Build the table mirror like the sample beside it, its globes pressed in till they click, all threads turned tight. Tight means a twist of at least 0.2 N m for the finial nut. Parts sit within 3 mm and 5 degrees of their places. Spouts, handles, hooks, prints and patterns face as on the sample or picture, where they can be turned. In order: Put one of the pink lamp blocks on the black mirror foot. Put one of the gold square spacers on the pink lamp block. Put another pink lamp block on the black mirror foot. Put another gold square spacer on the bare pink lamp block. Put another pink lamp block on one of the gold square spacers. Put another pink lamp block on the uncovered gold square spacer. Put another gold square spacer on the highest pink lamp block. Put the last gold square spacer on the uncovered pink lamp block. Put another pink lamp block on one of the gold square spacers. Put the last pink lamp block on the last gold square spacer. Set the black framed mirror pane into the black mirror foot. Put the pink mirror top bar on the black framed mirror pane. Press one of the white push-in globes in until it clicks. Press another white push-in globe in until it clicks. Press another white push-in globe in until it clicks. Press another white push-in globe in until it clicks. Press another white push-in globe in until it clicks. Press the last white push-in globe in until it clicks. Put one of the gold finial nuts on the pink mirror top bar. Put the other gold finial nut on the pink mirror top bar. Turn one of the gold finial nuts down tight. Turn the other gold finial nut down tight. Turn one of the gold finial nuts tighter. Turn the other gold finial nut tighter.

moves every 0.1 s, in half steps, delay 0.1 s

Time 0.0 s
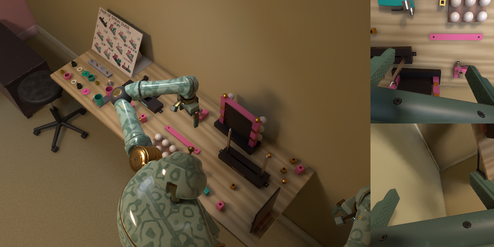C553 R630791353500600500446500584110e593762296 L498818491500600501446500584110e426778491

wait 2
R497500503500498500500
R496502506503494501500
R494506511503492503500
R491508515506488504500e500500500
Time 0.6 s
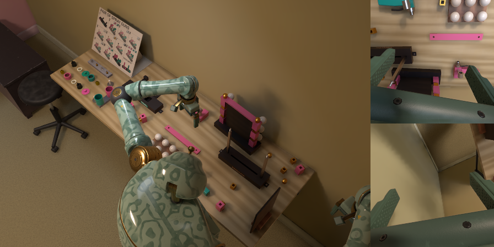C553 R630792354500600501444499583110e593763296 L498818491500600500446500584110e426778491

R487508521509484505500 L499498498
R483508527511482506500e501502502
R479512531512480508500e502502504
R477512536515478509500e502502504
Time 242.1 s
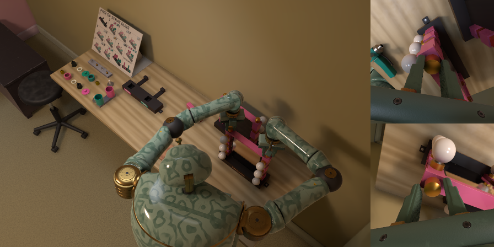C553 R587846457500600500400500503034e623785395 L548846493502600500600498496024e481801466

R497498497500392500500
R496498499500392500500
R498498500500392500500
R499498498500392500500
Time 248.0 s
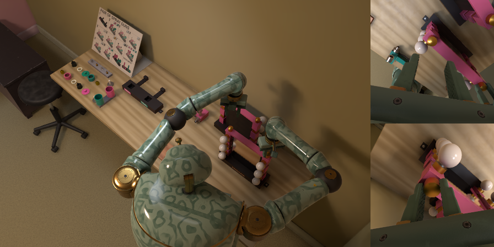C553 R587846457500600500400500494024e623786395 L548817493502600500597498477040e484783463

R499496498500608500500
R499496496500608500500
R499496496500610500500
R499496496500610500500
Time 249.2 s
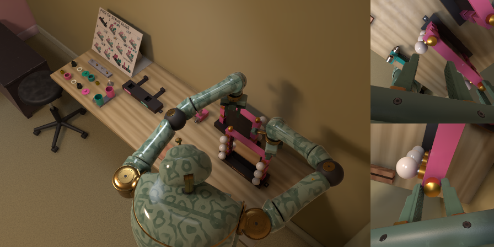C553 R587846457500600500523500597033e621774395 L548818493502600500597498477040e484783463

hold
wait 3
R500500500
hold
hold
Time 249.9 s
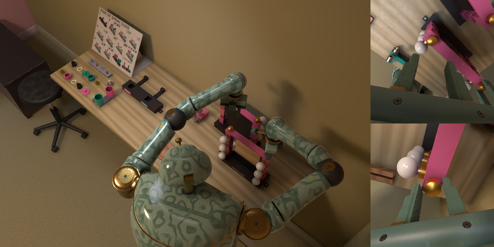C553 R587846457499600500523500597033e621774395 L548817493502600500597498477040e484783463

hold
R500498500500456500500
R500498500500412500500
R500500500500394500500
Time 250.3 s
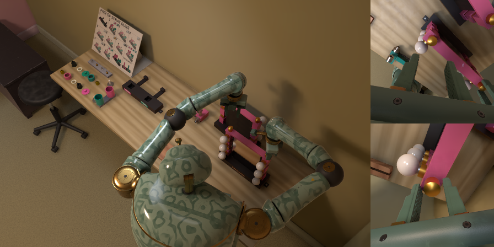C553 R587846457500600500502500600033e621775395 L548817493502600500597498477040e484783463

R498500500500394500500
R498500500500392500500
R498500500500390500500
R498500500500392500500
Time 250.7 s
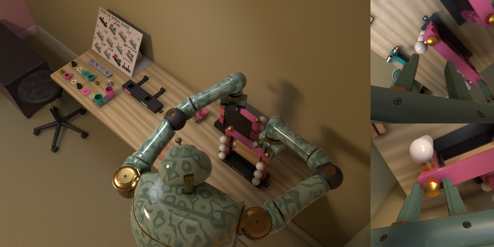C553 R587846457500600500431500573033e622780395 L548817493502600500597498477040e484783463

R498500500500392500500
R500498500500392500500
R500498500500392500500
R499500498500392500500
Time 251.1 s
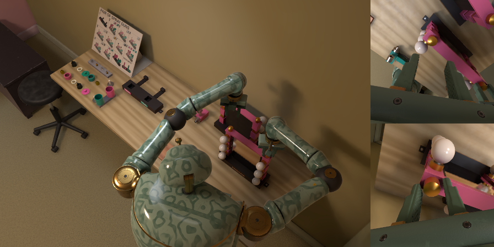C553 R587846458500600500400500503033e623785395 L548817493502600500597498477040e484783463

R499500498500392500500
R499500498500392500500
R498498500500392500500
R498498500500392500500
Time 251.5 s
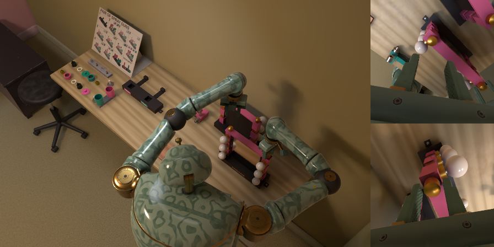C553 R586846457500600500427500431033e623790395 L548817493502600500597498477040e484783463

R498500500500392500500
R499500498502392500500
R499500498502392500500
R499500498500392500500
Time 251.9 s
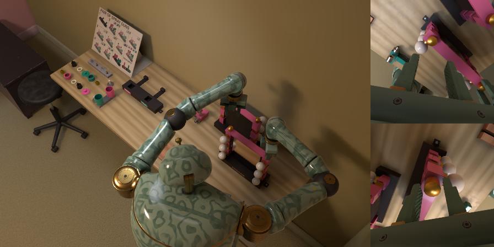C553 R586846457500600501497501400033e623795395 L548817493502600500597498477040e484783463

R498500500500392500500
R500498500500392500500
R500498498500390500500
R500500498500392500500
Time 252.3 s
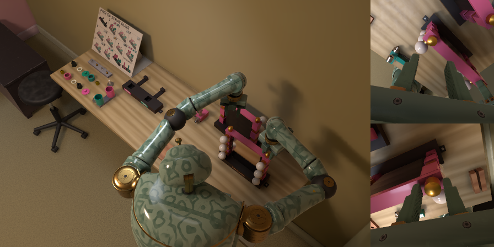C553 R586846457500600500569501427033e623800395 L548817493502600500597498477040e484783463

R500500498502392500500
R500500498502392500500
R500498498500392498500
R500498500500392498500e490532506
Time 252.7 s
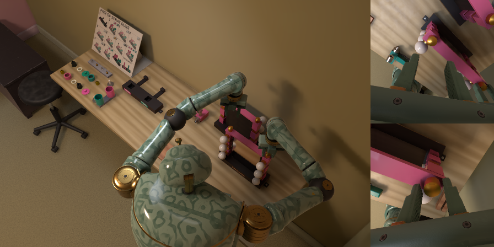C553 R587846457499600501600501498033e622806395 L548817493502600500597498477040e484783463

R498500500500392500500
R500502500500392500500
R500500500500392500500
R498498500500392500500
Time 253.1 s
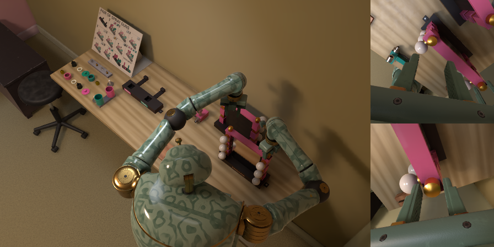C553 R587846457500600501573500569033e620812396 L548817493502600500597498477040e484783463

R500498500500400500500
R500500500500436500500
R500500498500474500500
hold
